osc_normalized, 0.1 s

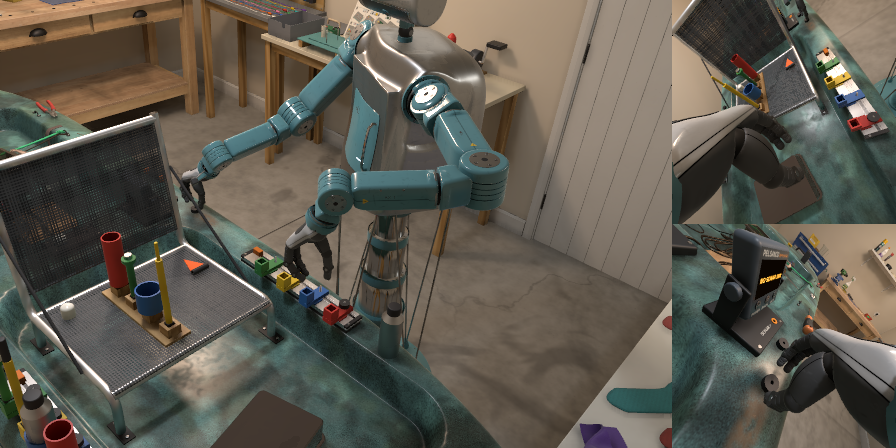R 553 -233 21, 0 0 -100, 51 -86 0, 42, tips 15 18 125, 23 75 125, 7 75 126. L 364 459 247, -24 20 -95, -73 61 31, 40, tips 15 -19 124, 24 -74 125, 6 -74 126. Base. Camera 662 1452 1066, -27 -79 -55, -96 28 6

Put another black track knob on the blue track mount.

[-0.001, -0.006, -0.038, 0.017, -0.005, 0.000, 0.13, 0.000, 0.000, 0.000, 0.000, 0.000, 0.000, 0.000, 0.000, 0.000, 0.000, 0.000, 0.000, 0.000, 0.000, 0.000, 0.17, 0.000, 0.000, 0.000, 0.000, 0.000, 0.000, 0.000, 0.000, 0.000, 0.000, 0.000, 0.000]
